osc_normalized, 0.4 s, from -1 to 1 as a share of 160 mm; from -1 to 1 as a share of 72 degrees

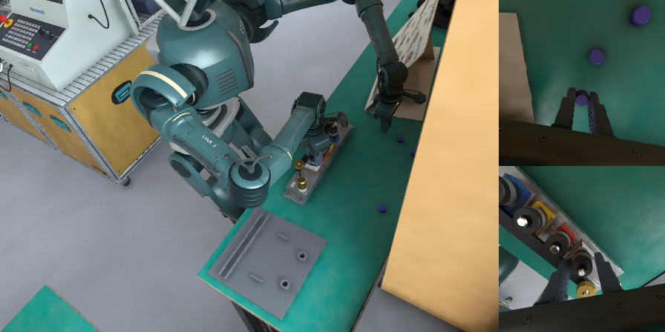R 350 -23 91, 0 0 -100, 81 -59 0, 37. L 492 222 37, 1 1 -100, -11 -99 -1, 19. Base. Camera 670 -676 961, -43 48 -76, 86 49 -17

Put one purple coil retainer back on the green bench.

[0.001, -0.233, 0.293, 0.000, 0.000, -0.107, 0.33, -0.217, -0.194, 0.404, 0.000, 0.000, 0.000, 0.81, 0.000, 0.000, 0.000]
